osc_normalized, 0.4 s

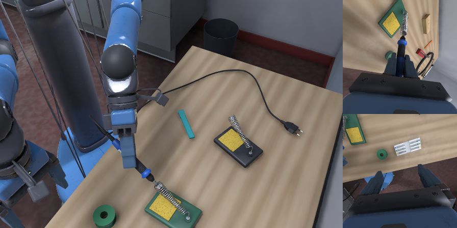R 545 -325 1069, 10 -1 -100, 32 -95 4, 94. L 541 -126 1004, 53 -34 -78, 64 -44 63, 22. Camera 902 -298 1622, -50 41 -76, 64 77 -1

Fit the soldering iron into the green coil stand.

[0.000, 0.000, 0.000, 0.000, 0.000, 0.000, -1.00, 0.122, 0.033, -0.107, 0.002, -0.016, -0.002, 1.00]
